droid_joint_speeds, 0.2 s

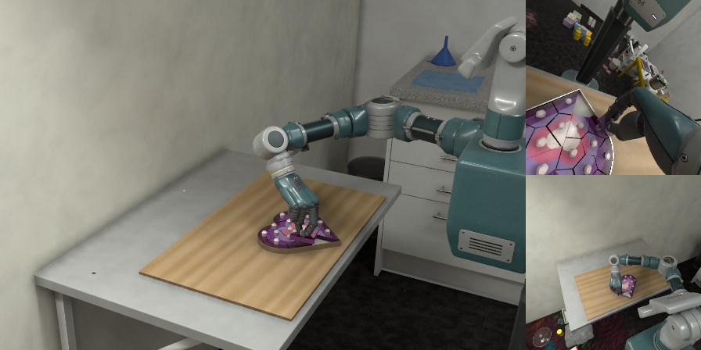R joints 86 26 -93 81 124 -95 -105, 447 -23 73, 0 1 -100, -95 32 0, 4, tips 15 38 124, 24 54 125, 6 60 125, -10 42 56, -22 42 51. Torso joints 625. Base. Camera -103 1299 849, 41 -82 -41, -89 -45 2

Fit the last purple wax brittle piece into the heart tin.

[-0.01, -0.04, -0.06, 0.23, -0.30, -0.60, -1.03, 1.00, 0.000, 0.000, 0.000, 0.000, 0.000, 0.000, 0.000, 0.000, 0.000, 0.000, 0.000, 0.000, 0.000, 0.000, 0.000, 0.023, 0.000, 0.000, 0.00]
